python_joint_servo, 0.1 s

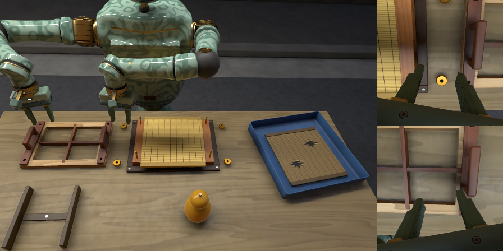R joints 136 81 -122 125 125 -101 60, 399 -365 102, 15 5 -99, 24 -97 -1, 49. L joints 112 -1 -95 96 126 -99 114, 399 -88 102, 13 -3 -99, -22 -98 0, 49. Torso joints 320. Base. Camera 1026 94 800, -65 7 -76, 5 100 5
right.servo_j([2.370, 1.413, -2.125, 2.178, 2.189, -1.760, 1.048])
right.gripper.move(0.049)
left.servo_j([1.947, -0.018, -1.657, 1.677, 2.197, -1.733, 1.998])
left.gripper.move(0.049)
torso.move(0.320)
base.move(0.000, 0.000, 0.000)

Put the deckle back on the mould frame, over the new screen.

right.servo_j([2.364, 1.458, -2.123, 2.148, 2.153, -1.778, 1.098])
left.servo_j([1.958, -0.118, -1.682, 1.570, 2.190, -1.711, 2.072])
